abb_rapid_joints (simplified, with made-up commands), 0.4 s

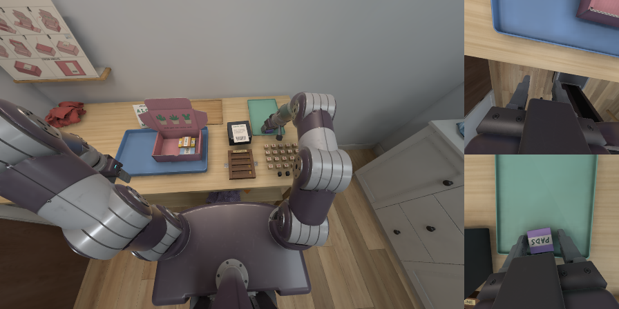R joints 10 34 38 69 30 18 -48, 589 -250 821, 40 8 -91, 19 -98 0, 64. L joints 48 2 24 115 0 38 -48, 268 419 939, 1 1 -100, 0 -100 -1, 47. Torso joints 643. Base. Camera 10 -3 1504, 52 -3 -85, -6 -100 0
T_ROB_R: MoveAbsJ [10.4,33.6,38.4,69.4,29.8,18.1,-48.4], v10, fine, tool0;
T_ROB_R: g_MoveTo 64.3;
T_ROB_L: MoveAbsJ [47.9,2.4,23.9,114.9,0.0,37.6,-48.0], v10, fine, tool0;
T_ROB_L: g_MoveTo 46.8;
Set_torso [643.3];
Set_base [0.0,0.0,0.0];

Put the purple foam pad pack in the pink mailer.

T_ROB_R: MoveAbsJ [10.3,33.8,38.3,69.4,29.6,18.0,-48.1], v10, fine, tool0;
T_ROB_R: g_MoveTo 58.4;
